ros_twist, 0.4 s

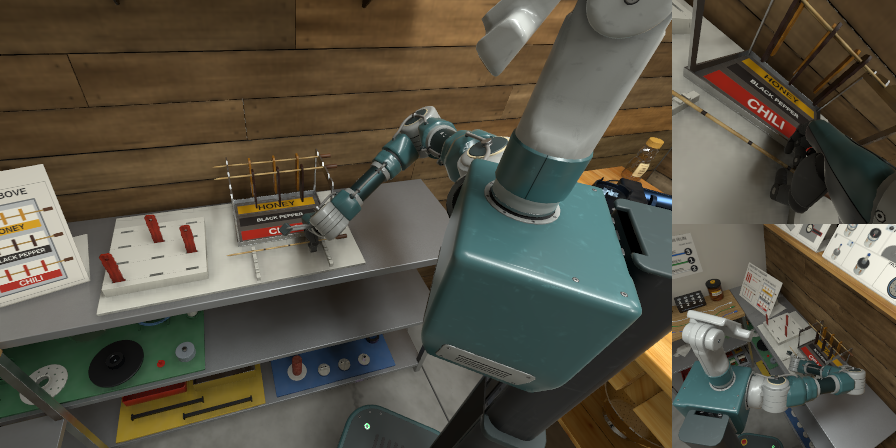R 441 -305 21, 5 -7 -100, 62 -78 8, 12, tips 17 28 106, 18 68 108, 3 43 73, -10 40 66, -21 39 60. Base. Camera 146 370 760, 23 -71 -67, -93 -37 7

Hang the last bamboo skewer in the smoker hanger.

twist: {linear: {x: 0.000, y: 0.001, z: -0.005}, angular: {x: 0.00, y: 0.00, z: 0.00}}
gripper: {position: 0.011}
thumb: {thumb_x: 0.000, thumb_y: 0.002, thumb_z: 0.000}
index: {index_x: 0.001, index_y: -0.002, index_z: 0.000}
middle: {middle_x: 0.004, middle_y: 0.001, middle_z: 0.003}
ring: {ring_x: 0.000, ring_y: 0.000, ring_z: 0.000}
little: {little_x: 0.000, little_y: 0.000, little_z: 0.000}
cmd_vel: {linear: {x: 0.000, y: 0.000}, angular: {z: 0.000}}
